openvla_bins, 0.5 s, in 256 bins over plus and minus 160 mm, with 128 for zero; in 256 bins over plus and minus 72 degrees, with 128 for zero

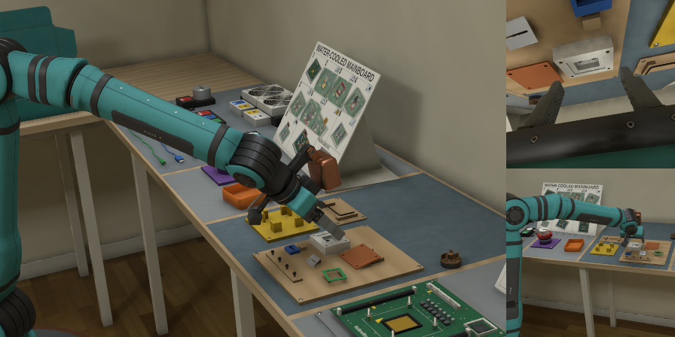R 149 114 1687, 66 57 49, -39 -30 87, 75. Camera 763, -8 -93 -35

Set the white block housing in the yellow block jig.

128 137 132 128 128 128 174
